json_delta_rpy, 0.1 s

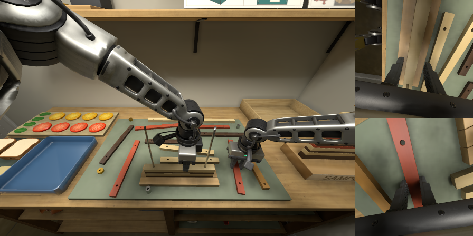R 402 -251 32, 0 0 -100, 19 98 0, 23. L 364 -29 121, 0 0 -100, 100 -5 0, 40. Base. Head 0 38. Camera 126 0 503, 79 0 -61, 0 -100 0

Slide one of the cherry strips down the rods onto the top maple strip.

{"right": {"grip": 0.00}, "left": {"position": {"x": 3.8, "y": -1.6, "z": 2.8}, "rotation": {"roll": 0.4, "pitch": 0.0, "yaw": -3.7}}}
